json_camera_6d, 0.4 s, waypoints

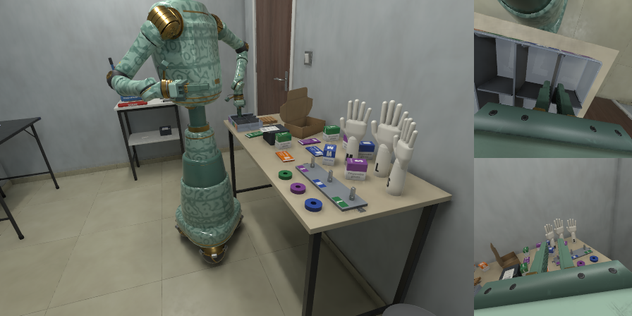R -114 -259 911, 100 -5 -3, -1 42 -91, 20. L 17 -283 1725, 6 90 42, -26 -40 88, 14. Base. Camera 525, -5 -90 -43
{"right": {"position": [-0.114, -0.259, 0.911], "rotation": [-0.057, -0.908, -0.415, -0.012, 0.416, -0.909], "gripper": 0.020}, "left": {"position": [0.017, -0.283, 1.725], "rotation": [-0.964, 0.161, -0.213, -0.261, -0.397, 0.880], "gripper": 0.014}, "base": [0.000, 0.000, 0.000]}

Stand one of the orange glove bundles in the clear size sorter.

{"right": {"position": [-0.114, -0.259, 0.911], "rotation": [-0.057, -0.908, -0.414, -0.012, 0.416, -0.909], "gripper": 0.020}, "left": {"position": [0.026, -0.336, 1.706], "rotation": [-0.963, 0.173, -0.207, -0.260, -0.396, 0.880], "gripper": 0.014}, "base": [0.000, 0.000, 0.000]}
